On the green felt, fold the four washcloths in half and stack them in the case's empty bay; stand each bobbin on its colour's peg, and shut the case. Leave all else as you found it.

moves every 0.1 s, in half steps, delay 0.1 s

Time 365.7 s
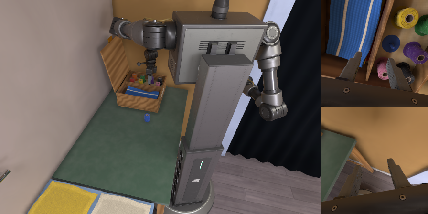C541 R609702551476572565593498536050e653667444 L488711556500600500513500599049e440608536

L495502377
L495502377500494500500
L496504382498494500503e474520471
L496504392498494500500
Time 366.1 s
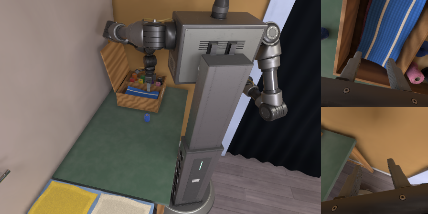C541 R609702551476572565593498536050e653667444 L488711533500600501510499600052e434612529

L497504403498496500500
L497506413500496500500
L497510419500496500500
L498514425500496500500
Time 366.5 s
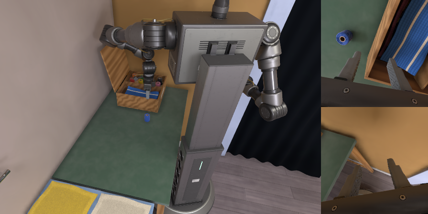C541 R609702551476572565593498536050e653667444 L487712514500600501507499600052e431617524

L498518432
L500520442500496500500
L499522452
L500524465
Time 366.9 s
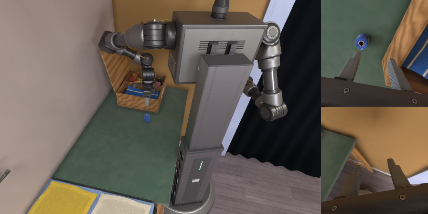C541 R609702551476572565593498536050e653667444 L487715502500600501504499600052e431624519

L500528473
L501530480e499522481
L500532484
L499530485
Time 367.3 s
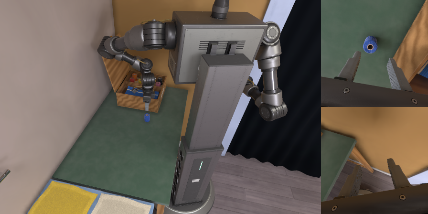C541 R609702551476572565593498536050e653667444 L487721497500600501504499600052e430629515

L500524490
L501514494
hold
L500500500
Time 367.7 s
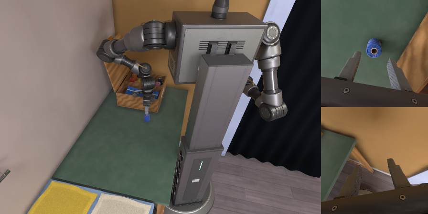C541 R609702551476572565593498536050e653667444 L487725495500600501504500600052e429631512

hold
hold
L500512500
L500524500
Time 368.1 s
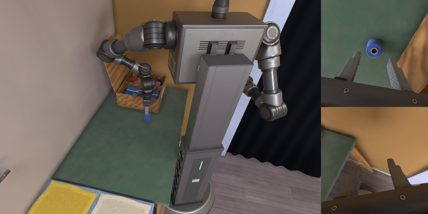C541 R609702551476572565593498536050e653667444 L487725495500600501504499600052e429631512

L500536500
L500538500
L500538500
L500536500
